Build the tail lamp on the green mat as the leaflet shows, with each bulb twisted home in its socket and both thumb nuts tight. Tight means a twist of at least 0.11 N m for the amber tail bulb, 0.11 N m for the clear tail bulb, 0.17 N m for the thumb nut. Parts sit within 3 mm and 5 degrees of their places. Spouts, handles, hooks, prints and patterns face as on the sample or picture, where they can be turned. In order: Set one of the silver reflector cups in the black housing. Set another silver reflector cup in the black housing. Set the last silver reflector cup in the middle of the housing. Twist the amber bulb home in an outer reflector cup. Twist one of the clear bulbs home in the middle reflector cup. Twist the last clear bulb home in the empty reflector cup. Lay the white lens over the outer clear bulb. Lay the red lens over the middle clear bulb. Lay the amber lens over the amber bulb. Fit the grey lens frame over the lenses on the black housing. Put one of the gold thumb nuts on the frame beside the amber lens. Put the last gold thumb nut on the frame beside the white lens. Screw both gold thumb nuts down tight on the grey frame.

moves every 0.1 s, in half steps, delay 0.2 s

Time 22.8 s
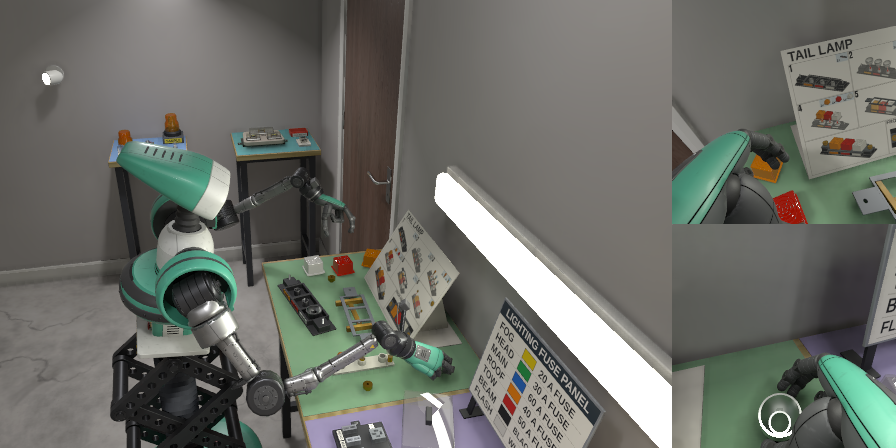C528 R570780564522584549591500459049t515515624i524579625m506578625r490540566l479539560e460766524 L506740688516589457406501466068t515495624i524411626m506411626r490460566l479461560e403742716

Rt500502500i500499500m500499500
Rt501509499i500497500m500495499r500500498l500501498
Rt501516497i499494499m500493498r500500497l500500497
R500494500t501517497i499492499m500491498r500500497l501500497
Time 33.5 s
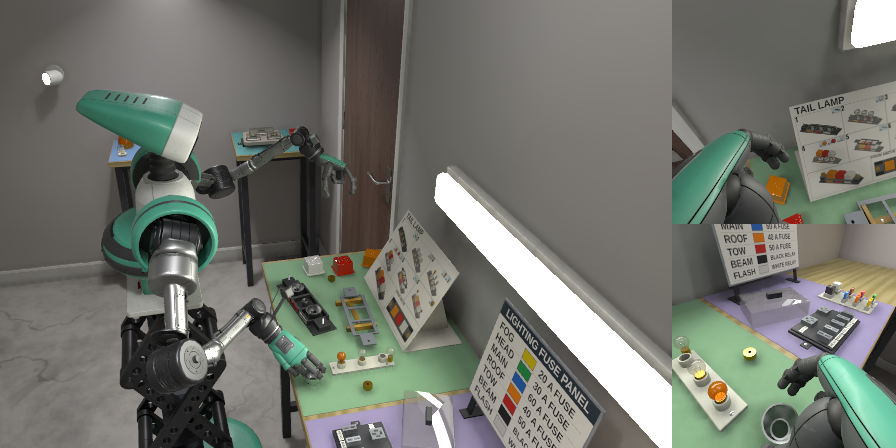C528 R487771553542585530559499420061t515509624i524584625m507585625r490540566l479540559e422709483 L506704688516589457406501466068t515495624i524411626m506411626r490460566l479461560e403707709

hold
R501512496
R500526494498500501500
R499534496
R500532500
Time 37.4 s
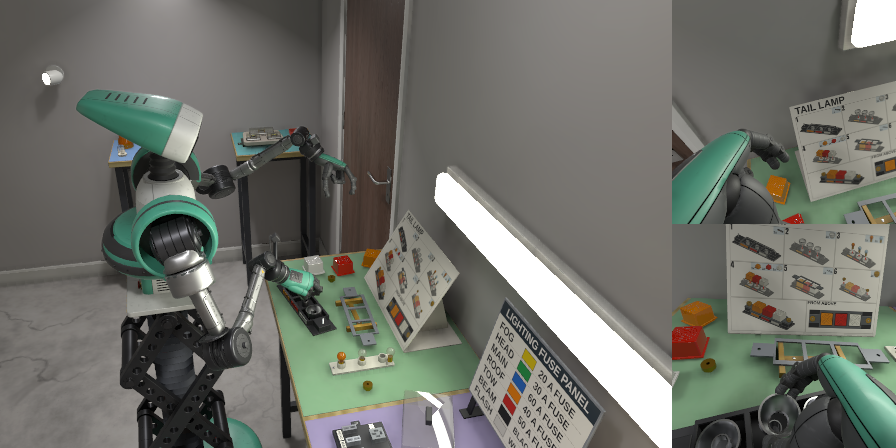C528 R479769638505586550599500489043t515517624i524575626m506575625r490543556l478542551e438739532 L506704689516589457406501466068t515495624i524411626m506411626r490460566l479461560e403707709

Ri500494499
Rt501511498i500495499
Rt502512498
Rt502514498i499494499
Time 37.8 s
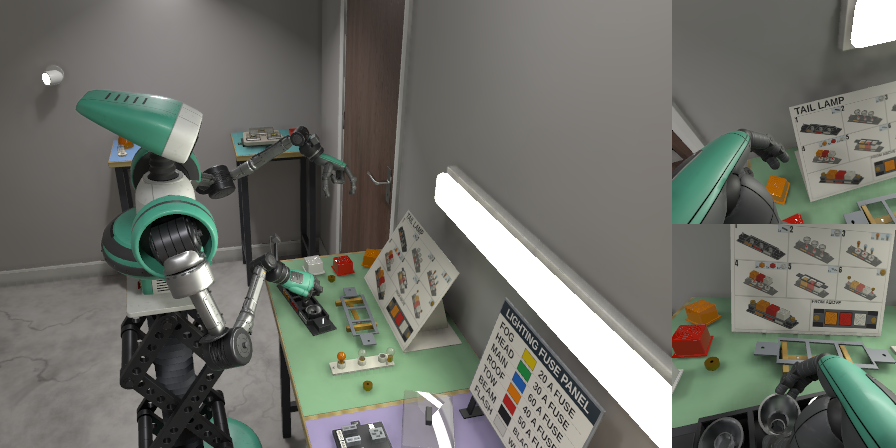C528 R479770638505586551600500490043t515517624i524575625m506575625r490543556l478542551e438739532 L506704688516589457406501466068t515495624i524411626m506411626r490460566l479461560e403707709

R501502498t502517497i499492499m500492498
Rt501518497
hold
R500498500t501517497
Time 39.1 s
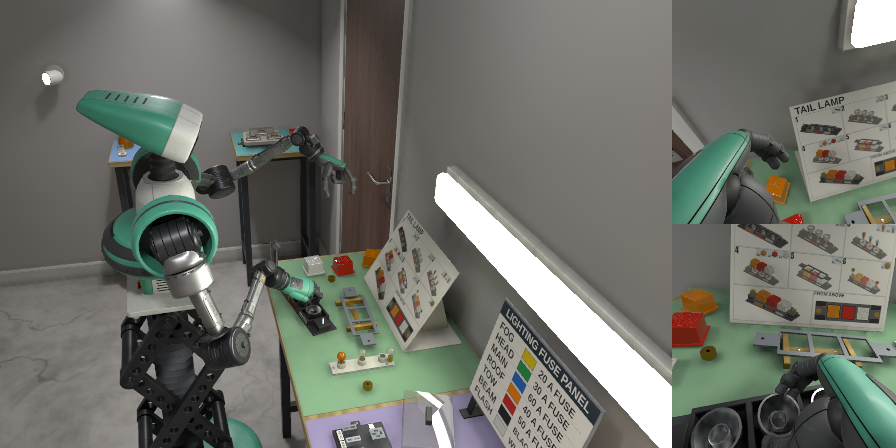C528 R479777638506588548600499490043t516517624i524575625m506575625r490543556l478542551e436739533 L506704688516589457406501466068t515495624i524411626m506411626r490460566l479461560e403707709

Rt501517497i499491499m500492498
Rt501518497
Rt500513498i500494499m500494499
R500500500t500504500i500498500m500498500
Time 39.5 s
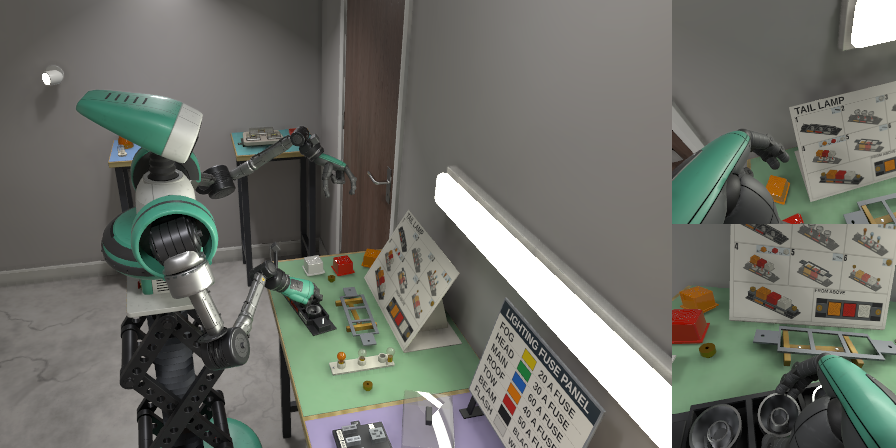C528 R479778638506588548600499490043t516517624i523575626m506575625r490543556l478542551e436740533 L506704688516589457406501466068t515495624i524411626m506411626r490460566l479461560e403707709

R500502500t500499500i500501500m500501500
Rt500499500i500502500m500501500
R498502499t500498500i500502500m500502500
Rt500497500i500502500m500502500
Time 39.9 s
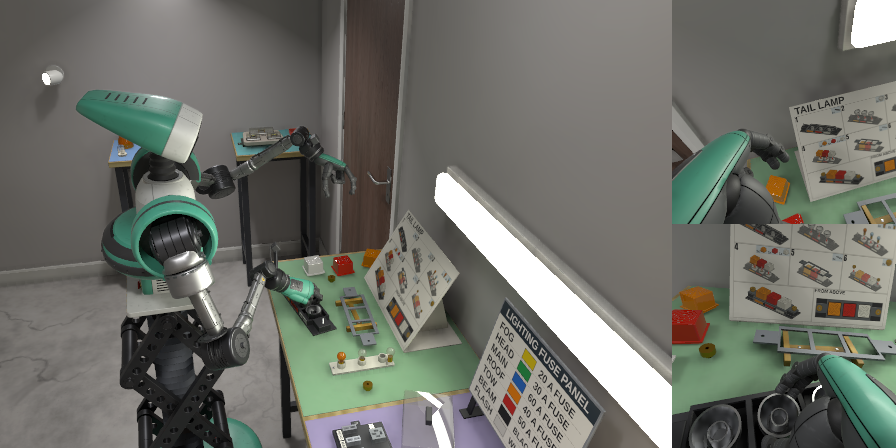C528 R479778638506588548600499490046t516516624i524576626m506576625r490543556l478542551e436740533 L506704688516589457406501466068t515495624i524411626m506411626r490460566l479461560e403707709

R496498499t499493500i500506500m500506500r500499501l500499501
R497478497m500507500r500499502l500499504
R503456490498500501500t498492500m500506500r500498506l500499503
R518450460491504503500t498497500m500502500r500499504l501499506e520488483
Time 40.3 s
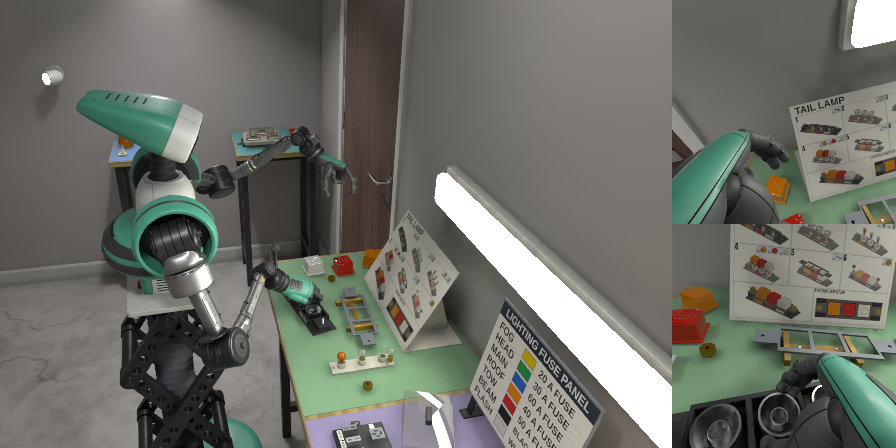C528 R478776638505588548600499490055t516512624i524582626m506582625r490542557l478541552e436740533 L506704688516589457406501466068t515495624i524411626m506411626r490460566l479461560e403707709

R530458428484510504500t499501500m500499500r500497504l501499504e525482466
R541470406480512504500t500502500r500498503l501499504
R543480398477512506500r500499503l500500502
R543484396477512506500
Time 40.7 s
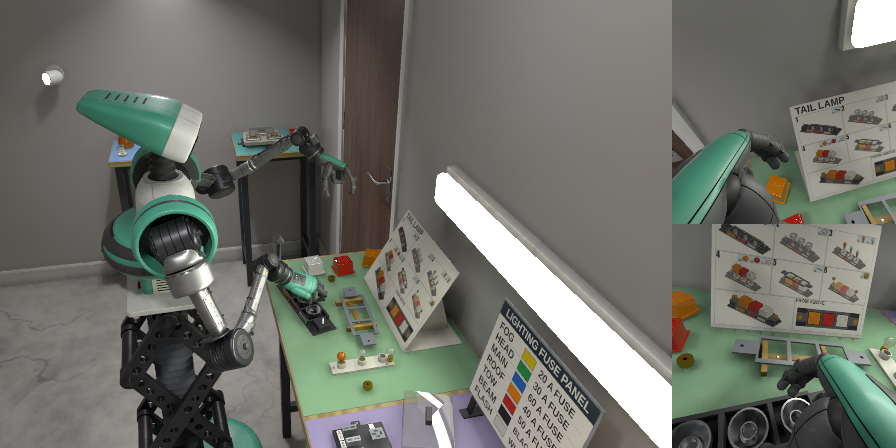C528 R482768627506591541599500485059t515510624i524583626m506583625r490540562l479539558e439738529 L506704689516589457406501466068t515495624i524411626m506411626r490460566l479461560e403707709

R543486398479514506500e515472448
R543488398479514506500r500501501e515468448
R545488397477512506500r500501501e513468450
R543488396477512506500r500501501e510468453
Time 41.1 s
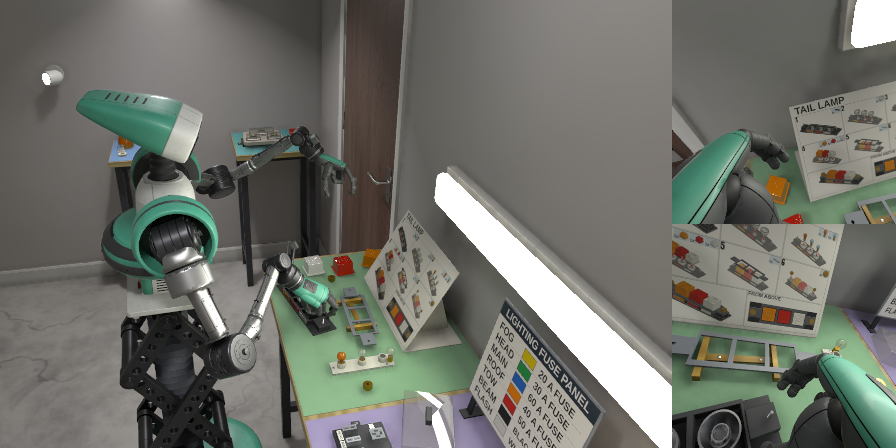C528 R491765605504596526597502476058t515510624i524583626m506583625r490539565l478539559e442733518 L506704688516589457406501466068t515495624i524411626m506411626r490460566l479461560e403707709

R543488398478512504500e509466455
R545488399480514504500e509464457
R544494400479512506500
R535510417482512505500
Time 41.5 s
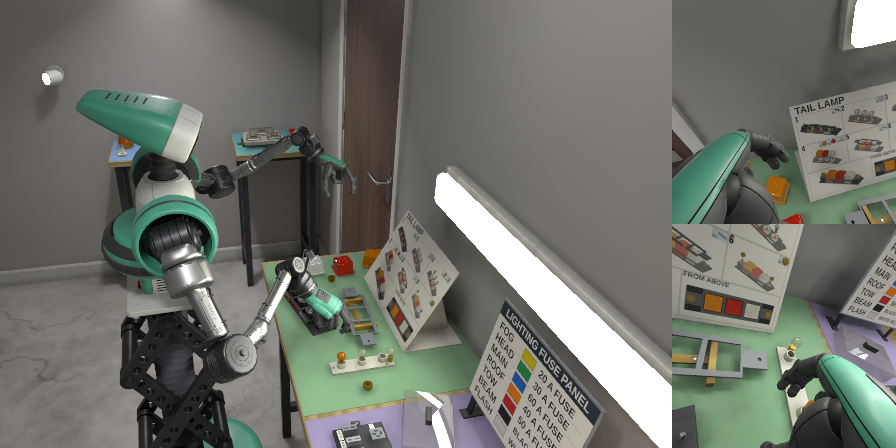C528 R500763583502599511595501467058t515510624i524583626m506583625r490540566l478539559e444726508 L506704688516589457406501466068t515495624i524411626m506411626r490460566l479461560e403707709

R525524438484510504500
R514520467
R505508489496502501500
R500500500498500499500
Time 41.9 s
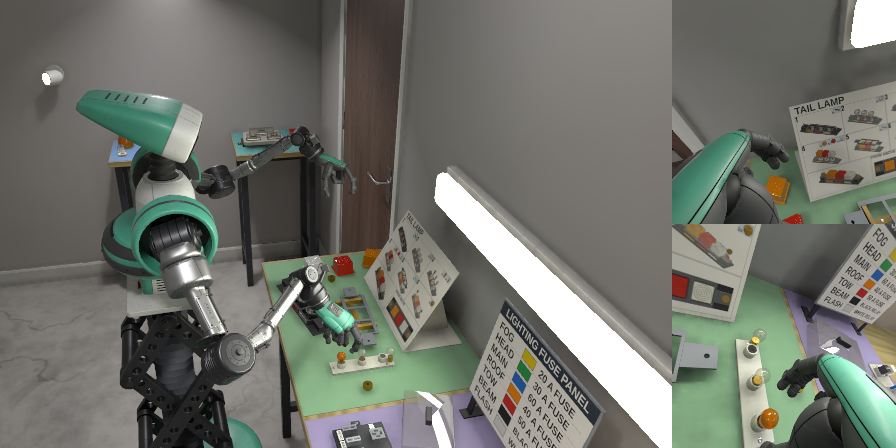C528 R507765566499600499592501460058t515510624i524583626m506583625r490540566l478539559e444720501 L506704688516589457406501466068t515495624i524411626m506411626r490460566l479461560e403707709

hold
hold
R500500500
R500508500t500506500i500495500m500495500
R498522499t500511500i500490500
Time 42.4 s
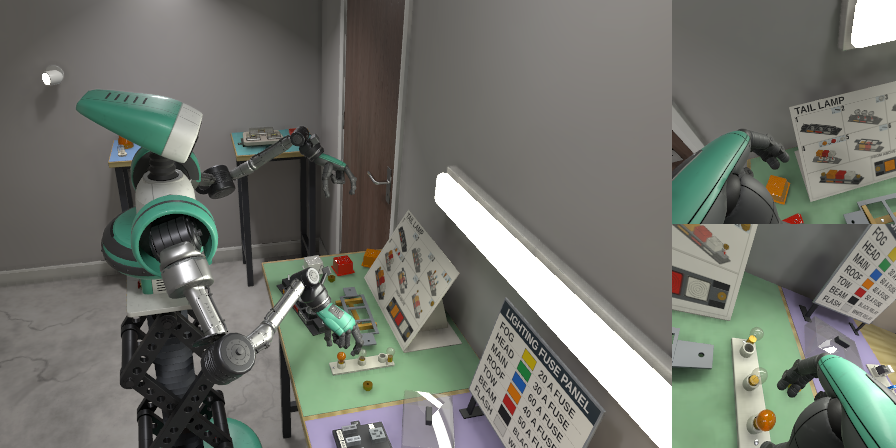C528 R507765566499600498592500460058t515510624i524583626m506583625r490540566l478539559e444720501 L506704688516589457406501466068t515495624i524411626m506411626r490460566l479461560e403707709

R496532499t500505500i500495500m500495500
R498536499t500504500i500495500m500495500
R500528500t500499500m500499500
R500514500t500505499i500495499m500498499r500500499
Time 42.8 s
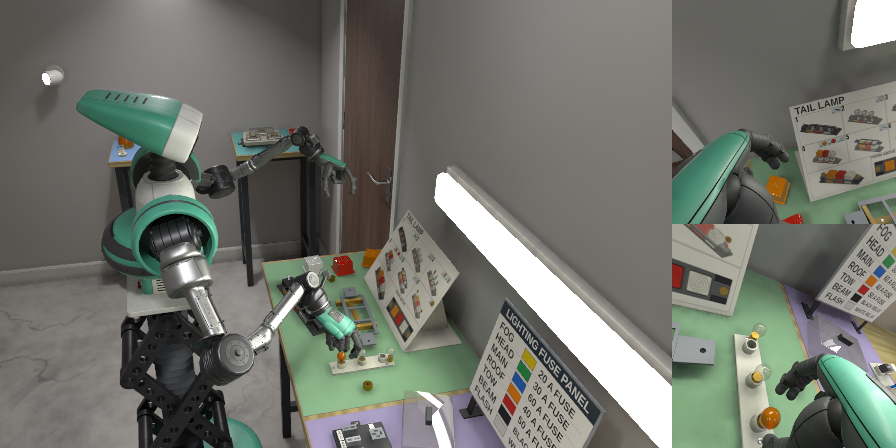C528 R507770565499600498592500460044t515518624i524576626m506577626r490540566l478539559e443722502 L506704688516589457406501466068t515495624i524411626m506411626r490460566l479461560e403707709

Rt500501500i500499500m500497500r500500501
Rt500504500i500498500m500497500r499500500
Rt501510498i499495499m500494499r500500498l501500498
Rt500504500i500494500m500496500r500500501l501500500
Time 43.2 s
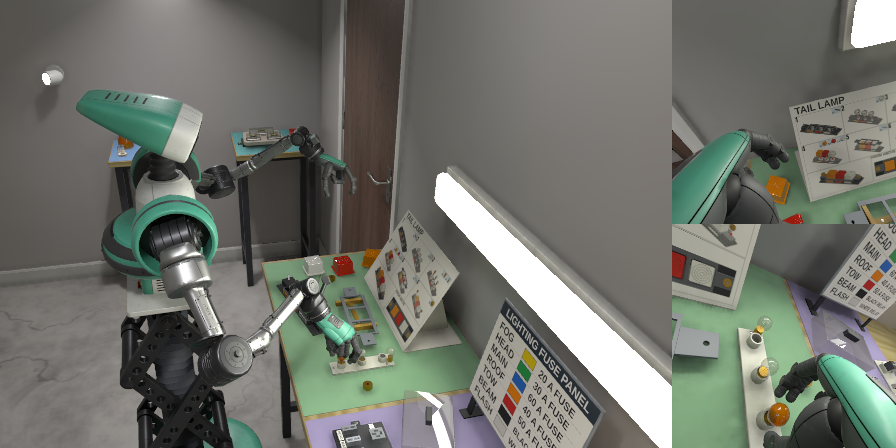C528 R507773565499600498592500460038t515520624i524572625m506574625r490540566l478539559e442722502 L506704688516589457406501466068t515495624i524411626m506411626r490460566l479461560e403707709

Rt500507500i500491500m500492500r500500501
Rt499500501i500501500m500498500
Rt500507499i499497499m500496499r500500499l500500499
Rt501517495i499492497m500492497r500500497l500500497
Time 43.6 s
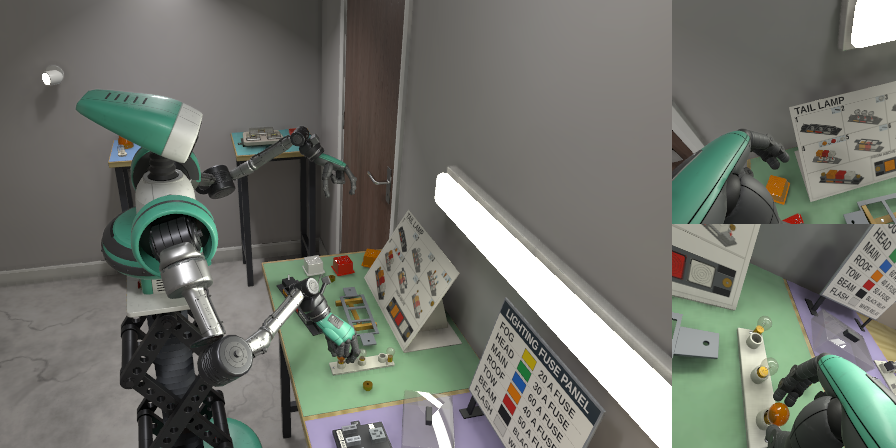C528 R507773565499600498592500460023t515528624i524564625m506567625r490540566l479539559e442722502 L506704688516589457406501466068t515495624i524411626m506411626r490460566l479461560e403707709

Rt503526490i498486496m500487495
Rt502520493i499488497m500491497r500500497l501500497
Rt502520493m500491497r500500497
R500486500l501501498
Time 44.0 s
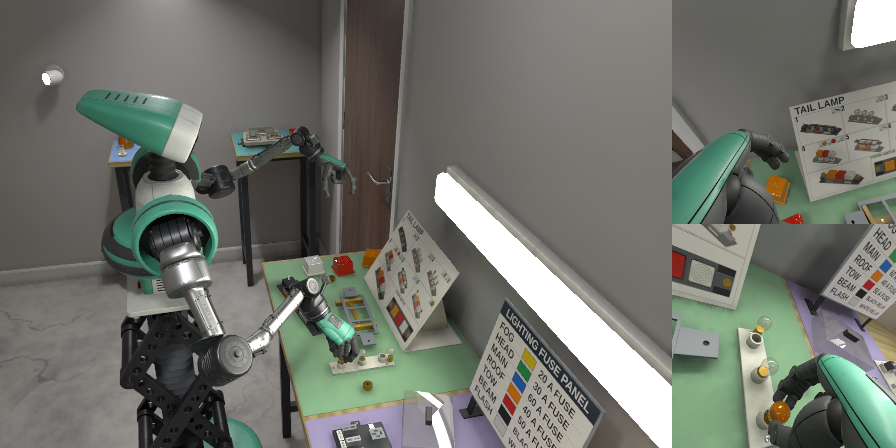C528 R507773565499600498592500460017t515532623i523564625m506564624r490540564l479540557e442722502 L506704688516589457406501466068t515495624i524411626m506411626r490460566l479461560e403707709

R500466500i498489496r500500497l500500498
R498452508500492500500t503517494i498491497m499493497l500500498
R494450519500476500500t503515495r500501497l500500498e515478486
R488458534500464500500l500501498
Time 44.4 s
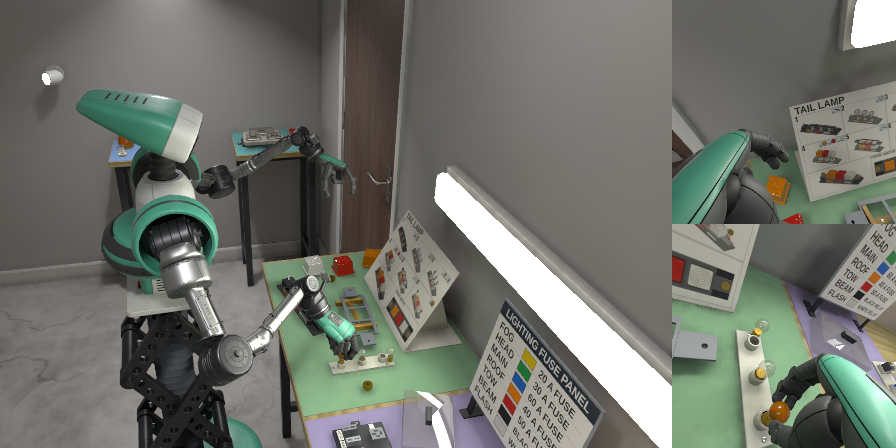C528 R507770565499600498592500460016t515532623i524563625m507563624r490540560l479540554e443721501 L506704688516589457406501466068t515495624i524411626m506411626r490460566l479461560e403707709

R481472544500462500500r500501498
R478484552500462500500
R477490556499460502500
R475494557502460501500m500494498r499501499l500501499
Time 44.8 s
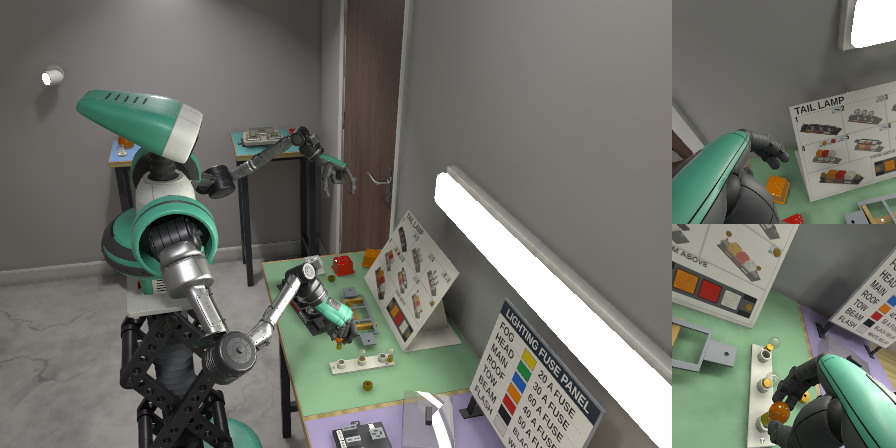C528 R505762572500600498598500480016t515532623i524563625m506563624r490541557l479541552e445718500 L506704688516589457406501466068t515495624i524411626m506411626r490460566l479461560e403707709

R475496557502462501500
R475500555500462500500
R477500556500460500500t502518494i498489497m500492497r500502499
R477500556502460501500
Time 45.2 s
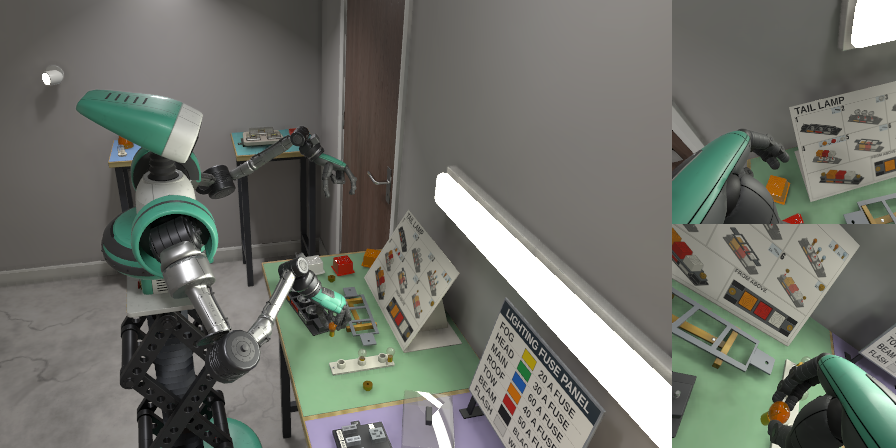C528 R500760584499600498600501509016t515532623i524563625m506563624r490542556l478542551e447719502 L506704688516589457406501466068t515495624i524411626m506411626r490460566l479461560e403707709

R477500556502462501500t502520493i498488496m500491496
R477500556500462500500t503522492i498487495m500490496
R477500556500462500500e519500520
R477498556502462501500i498487496
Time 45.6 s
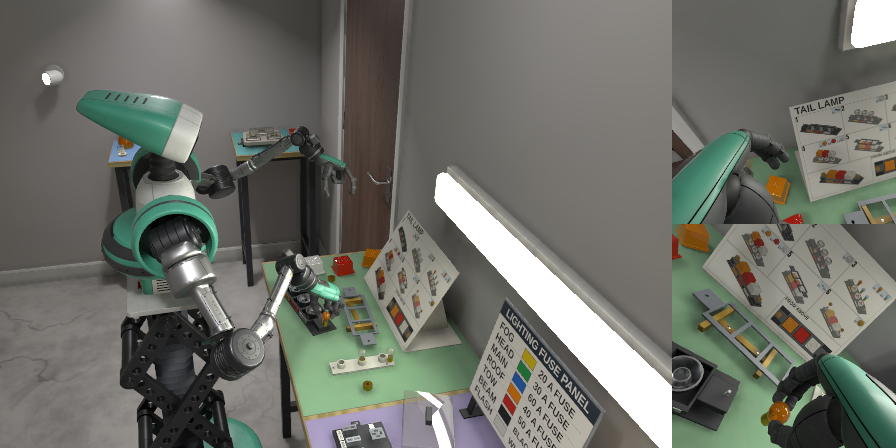C528 R495760596499600498593501537016t515532623i523563625m506563624r490543556l478542551e449720506 L506704688516589457406501466068t515495624i524411626m506411626r490460566l479461560e403707709

R477498556502462501500t503523492
R475500555500460500500t503525491i498486496m499489496
R477500558500460500500i498486495
R477500556502462501500t503525490
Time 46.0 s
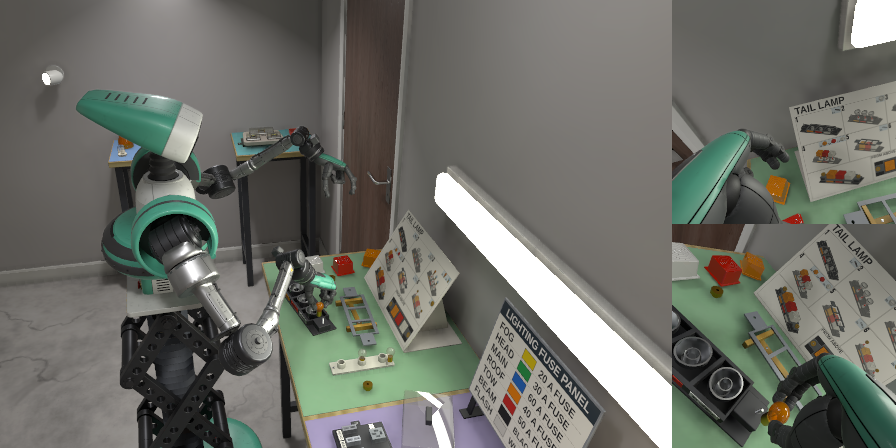C528 R490761608499600498579502561016t515532623i523563625m506563624r490543556l478542551e453721511 L506704688516589457406501466068t515495624i524411626m506411626r490460566l479461560e403707709

R477498556502462501500
R477498556502462501500
R475500555500462500500t503521492i498487495m500490496
R475500555500462500500t503518494i498489496m500492497
